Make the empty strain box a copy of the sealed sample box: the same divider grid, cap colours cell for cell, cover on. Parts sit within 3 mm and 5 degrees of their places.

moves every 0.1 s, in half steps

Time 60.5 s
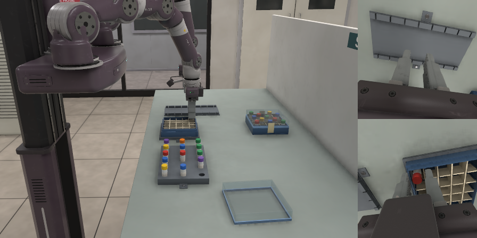C521 R512613559500600500501500400029e482503525 L511603612500600500600500501026e490480599

R493458451
R486476411
R481488387
R479496377
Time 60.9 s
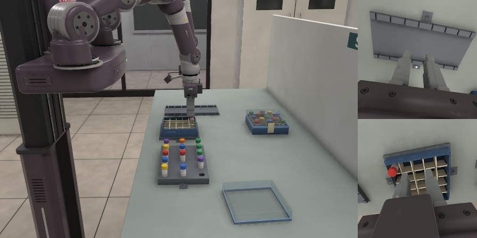C521 R510608547500600501502501400029e485490518 L511603612500600499600500501026e490480599

R480498376
R480498376497500501500
R478500375
R478500375
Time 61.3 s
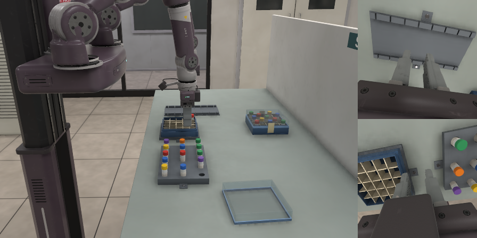C521 R506607517500600501502501400029e490483506 L511603612500600500600500501026e490480599

R478500375
R478502379498500499500e539492430 Le498502499
R482516401e539512441
R485532428e533530453
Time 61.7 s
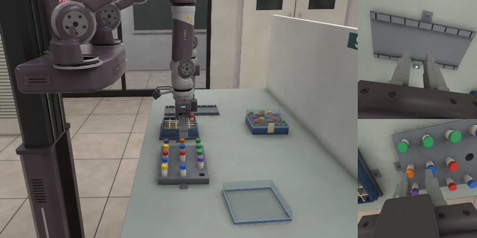C521 R502609493500600501502501400029e497482491 L511603612500600500600500501026e490481599

R491538461e524538475
R495536487e517538496
R497522497
R498508499
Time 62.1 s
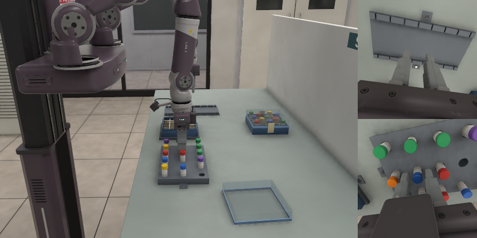C521 R501616488500600500502500400029e501489488 L511603612500600500600500501026e490481599

hold
hold
hold
hold
R499498497500500500471
